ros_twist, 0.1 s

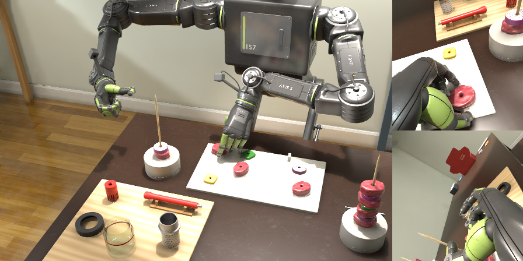R 511 -285 212, 18 98 13, 98 -17 -6, 34, tips 16 13 109, 15 81 110, 7 43 74, -10 40 66, -21 39 60. L 406 -42 32, 7 -37 -93, -98 -19 0, 33, tips 15 -14 124, 15 -79 125, 7 -44 74, -10 -40 66, -21 -39 59. Base. Camera 1466 360 917, -74 -34 -59, -38 92 -5

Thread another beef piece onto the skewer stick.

right_twist: {linear: {x: 0.000, y: 0.000, z: 0.000}, angular: {x: 0.00, y: 0.00, z: 0.00}}
right_gripper: {position: 0.034}
right_thumb: {thumb_x: 0.000, thumb_y: 0.000, thumb_z: 0.000}
right_index: {index_x: 0.000, index_y: 0.000, index_z: 0.000}
right_middle: {middle_x: 0.000, middle_y: 0.000, middle_z: 0.000}
right_ring: {ring_x: 0.000, ring_y: 0.000, ring_z: 0.000}
right_little: {little_x: 0.000, little_y: 0.000, little_z: 0.000}
left_twist: {linear: {x: 0.000, y: 0.000, z: 0.000}, angular: {x: 0.00, y: 0.00, z: 0.00}}
left_gripper: {position: 0.033}
left_thumb: {thumb_x: 0.000, thumb_y: 0.000, thumb_z: 0.000}
left_index: {index_x: 0.000, index_y: 0.000, index_z: 0.000}
left_middle: {middle_x: 0.000, middle_y: 0.000, middle_z: 0.000}
left_ring: {ring_x: 0.000, ring_y: 0.000, ring_z: 0.000}
left_little: {little_x: 0.000, little_y: 0.000, little_z: 0.000}
cmd_vel: {linear: {x: 0.000, y: 0.000}, angular: {z: 0.00}}
